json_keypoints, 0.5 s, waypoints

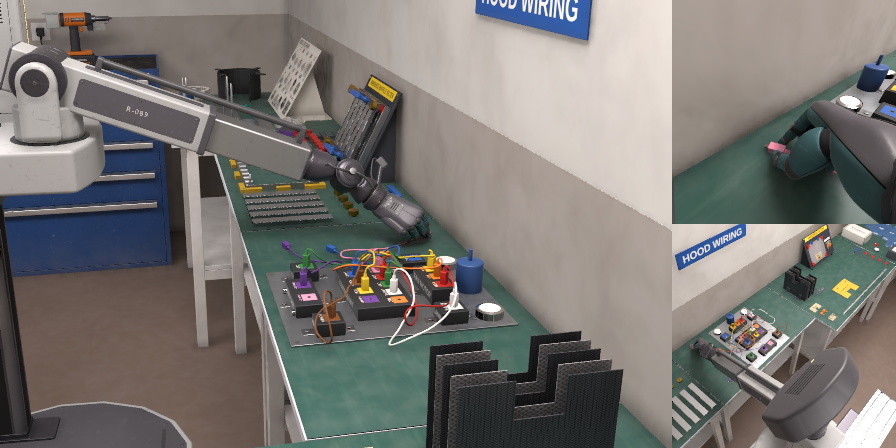R 866 -21 15, 53 37 -76, 58 -81 0, 0, tips 17 38 122, 16 62 122, 7 32 75, -8 28 67, -17 30 59. Base. Camera 382 -1828 678, 14 93 -33, 99 -15 0
{"arm": {"points": [802.5, -65.6, 106.7, 859.9, -12.9, 14.9, 871.5, -29.2, 14.9], "thumb": [16.9, 38.3, 121.8], "index": [16.1, 61.7, 122.2], "middle": [6.8, 31.9, 74.7], "ring": [-7.8, 28.4, 67.2], "little": [-16.8, 30.1, 58.6]}, "base": [0.0, 0.0, 0.000]}

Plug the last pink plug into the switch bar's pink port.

{"arm": {"points": [791.0, -73.5, 182.7, 840.5, -20.2, 86.6, 853.6, -36.1, 86.8], "thumb": [17.9, 50.1, 116.9], "index": [17.1, 51.7, 119.2], "middle": [6.8, 32.1, 69.5], "ring": [-7.7, 28.6, 63.2], "little": [-16.8, 31.1, 57.6]}, "base": [-0.1, 0.1, 0.000]}
